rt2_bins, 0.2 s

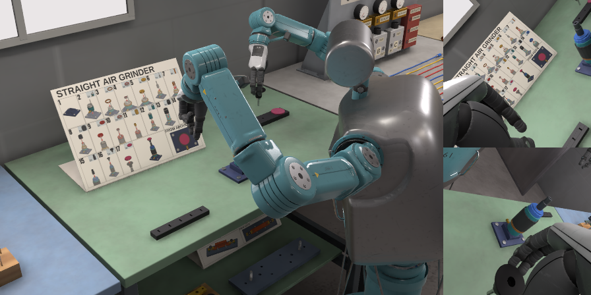R 500 -250 168, 1 -1 -100, -7 100 -1, 39, tips 16 21 124, 24 74 125, 6 74 125. L 490 329 293, 0 1 -100, -71 71 0, 3, tips 15 -34 124, 16 -60 126, 6 -44 74. Base. Camera 55 1367 861, 29 -83 -48, -94 -33 -1

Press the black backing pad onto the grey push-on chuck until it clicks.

0 125 165 150 128 128 128 192 128 128 128 128 128 128 128 128 128 128 128 128 128 128 128 246 128 128 128 128 128 128 128 128 128 128 128 128
